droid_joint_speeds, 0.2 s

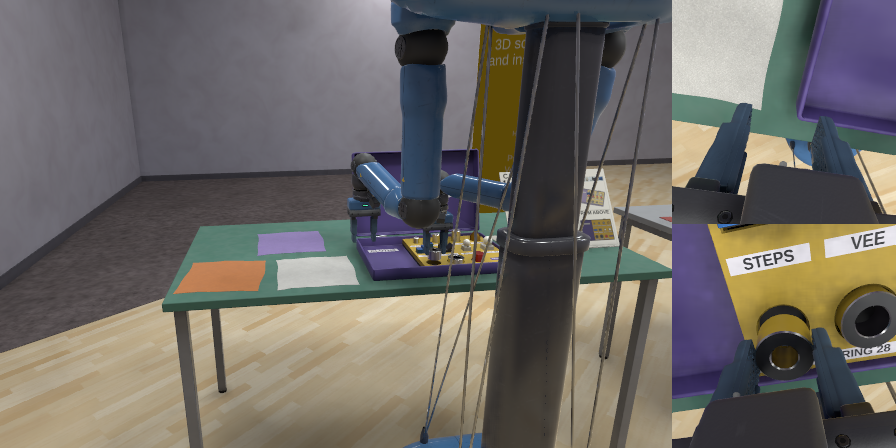R joints -42 6 88 0 -95 43, 375 48 73, 0 0 -100, -2 -100 0, 44. L joints 13 -9 115 0 -107 -14, 368 283 132, 0 0 -100, -2 -100 0, 50. Torso joints 801. Base. Camera -1000 574 594, 95 -14 -29, -15 -99 -1

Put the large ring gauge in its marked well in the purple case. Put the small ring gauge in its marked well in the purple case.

[0.00, 0.00, -0.09, 0.00, 0.08, 0.02, 0.64, 0.00, 0.00, 0.00, 0.00, 0.00, 0.00, 0.48, 0.000, 0.000, 0.000, 0.00]
